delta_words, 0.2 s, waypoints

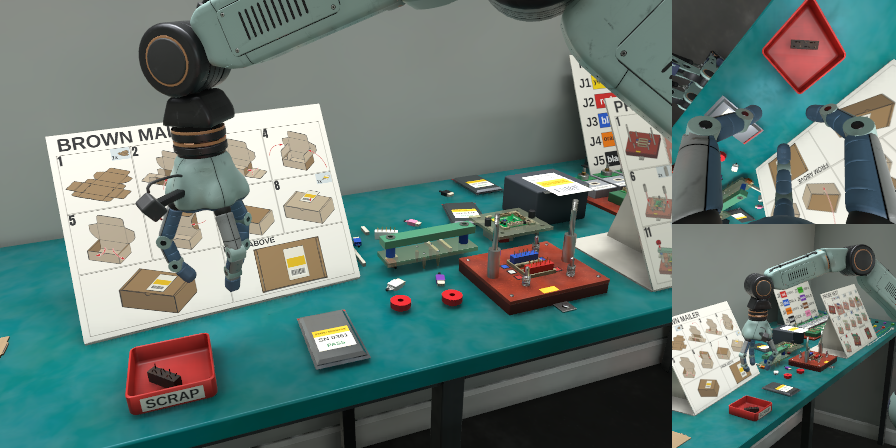R -160 298 573, 0 100 0, -57 0 82, 57, tips 0 -37 147, 32 19 147, -31 18 147. Base. Camera 424, -2 39 92, 100 5 0

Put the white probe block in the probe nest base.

R right 80 away 70 ccw 4 close 1t500500500i500500500m500500499 B499500500
